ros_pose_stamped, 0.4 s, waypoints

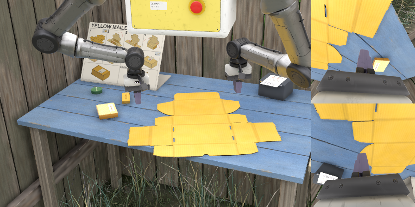R 373 -127 120, 0 0 -100, -43 90 0, 0. L 198 239 118, 0 0 -100, -43 90 0, 0. Base. Camera -1290 -332 871, 85 29 -44, 29 -95 -5
right_pose: {position: {x: 0.3733, y: -0.1268, z: 0.1196}, orientation: {x: 0.221, y: -0.975, z: 0.000, w: 0.001}}
right_gripper: {position: 0.0000}
left_pose: {position: {x: 0.1977, y: 0.2393, z: 0.1184}, orientation: {x: -0.220, y: 0.975, z: 0.001, w: 0.001}}
left_gripper: {position: 0.0000}
base: {forward: 0.0000, left: 0.0000, turn_left: 0.000}

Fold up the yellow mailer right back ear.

right_pose: {position: {x: 0.3732, y: -0.1266, z: 0.1194}, orientation: {x: 0.221, y: -0.975, z: 0.000, w: 0.001}}
left_pose: {position: {x: 0.1976, y: 0.2395, z: 0.1185}, orientation: {x: -0.220, y: 0.975, z: 0.001, w: 0.001}}
left_gripper: {position: 0.0004}
base: {forward: 0.0000, left: 0.0000, turn_left: -0.135}
